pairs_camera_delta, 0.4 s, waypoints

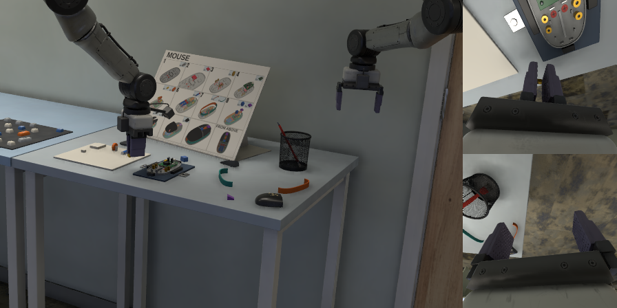R 347 -131 1825, -6 96 27, 100 8 -6, 94. L -250 -8 1741, -6 96 27, 49 27 -83, 12. Base. Camera 542, 6 -96 -27

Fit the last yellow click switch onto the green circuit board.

R: position x=+0 y=+0 z=+0 rotation rx=+0.6 ry=-0.1 rz=+0.3 | L: position x=+74 y=-4 z=+32 rotation rx=-2.2 ry=+33.7 rz=+9.6 grip=-12 | base forward=+0 left=+0 turn_left=+0.0
